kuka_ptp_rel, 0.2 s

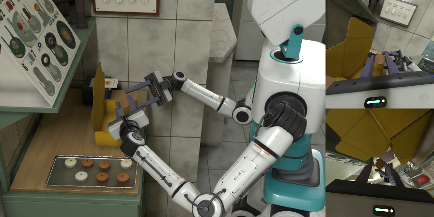R joints 20 -4 4 90 82 -67 63, 575 -5 148, 43 90 10, -59 36 -72, 54. L joints 32 33 -29 93 110 -41 -35, 588 51 167, 44 -90 -3, -79 -41 45, 39. Torso joints 359. Base. Camera 133 1212 964, 22 -81 -55, -96 -28 3

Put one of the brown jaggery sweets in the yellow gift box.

R: PTP_REL {A1 0.83, A2 -1.03, A3 -0.96, A4 -1.24, A5 -0.95, A6 1.09, A7 -0.33}
L: PTP_REL {A1 -0.03, A2 -0.01, A3 0.05, A4 -0.05, A5 0.06, A6 -0.05, A7 -0.07}
L: GRIP(32.7)
